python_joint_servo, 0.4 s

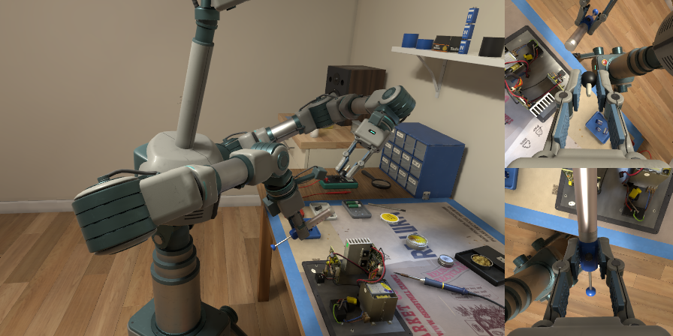R joints 142 40 -100 123 -69 62 -148, 437 -35 954, 23 39 -89, 79 -61 -7, 20. L joints 138 38 -99 79 155 -92 137, 494 105 1069, -34 -60 -72, -94 15 31, 18. Torso joints 160. Base. Camera 666 -697 1394, -44 81 -38, 87 49 3
right.servo_j([2.478, 0.694, -1.737, 2.152, -1.206, 1.085, -2.588])
right.gripper.move(0.020)
left.servo_j([2.400, 0.659, -1.730, 1.384, 2.712, -1.613, 2.389])
left.gripper.move(0.018)
torso.move(0.160)
base.move(0.000, 0.000, 0.000)

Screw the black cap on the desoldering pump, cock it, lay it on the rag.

right.servo_j([2.505, 0.891, -1.658, 2.309, -1.231, 0.998, -2.687])
right.gripper.move(0.000)
left.servo_j([2.355, 0.630, -1.638, 1.436, 2.788, -1.504, 2.721])
left.gripper.move(0.000)
